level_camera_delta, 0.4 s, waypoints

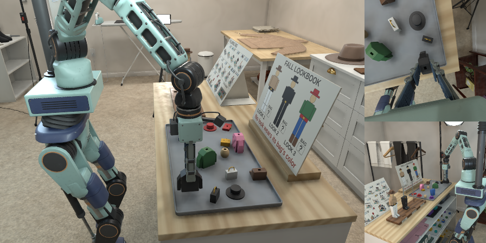R 14 490 657, 1 100 0, 9 0 -100, 31. Base. Camera 586, -1 45 89, 100 2 0

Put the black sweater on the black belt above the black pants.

R503441587500478501491 B500500500
